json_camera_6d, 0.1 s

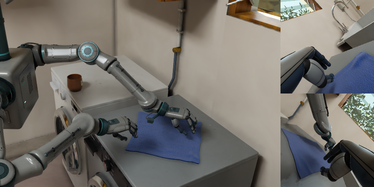R -47 169 1259, 42 66 63, 78 -62 13, 20, tips 15 30 122, 21 65 123, 4 65 123, -12 65 120, -28 67 108. L 213 165 1351, 49 80 33, -83 31 47, 21, tips 15 -29 122, 21 -65 123, 4 -65 123, -13 -66 119, -28 -68 108. Camera 1693, 3 -88 -47
{"right": {"position": [-0.047, 0.169, 1.259], "rotation": [-0.469, -0.432, 0.770, 0.777, -0.617, 0.127], "gripper": 0.020, "thumb": [0.015, 0.030, 0.122], "index": [0.021, 0.065, 0.123], "middle": [0.004, 0.065, 0.123], "ring": [-0.012, 0.065, 0.120], "little": [-0.028, 0.067, 0.108]}, "left": {"position": [0.213, 0.165, 1.351], "rotation": [-0.273, 0.505, -0.819, -0.826, 0.314, 0.469], "gripper": 0.021, "thumb": [0.015, -0.029, 0.122], "index": [0.021, -0.065, 0.123], "middle": [0.004, -0.065, 0.123], "ring": [-0.013, -0.066, 0.119], "little": [-0.028, -0.068, 0.108]}}

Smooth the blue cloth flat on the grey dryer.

{"right": {"position": [-0.028, 0.179, 1.299], "rotation": [-0.423, -0.440, 0.792, 0.791, -0.606, 0.085], "gripper": 0.020, "thumb": [0.015, 0.030, 0.122], "index": [0.021, 0.065, 0.123], "middle": [0.004, 0.064, 0.123], "ring": [-0.012, 0.065, 0.120], "little": [-0.028, 0.067, 0.108]}, "left": {"position": [0.218, 0.148, 1.398], "rotation": [-0.255, 0.477, -0.841, -0.835, 0.330, 0.441], "gripper": 0.021, "thumb": [0.015, -0.029, 0.122], "index": [0.021, -0.066, 0.123], "middle": [0.004, -0.066, 0.123], "ring": [-0.013, -0.066, 0.119], "little": [-0.028, -0.068, 0.108]}}
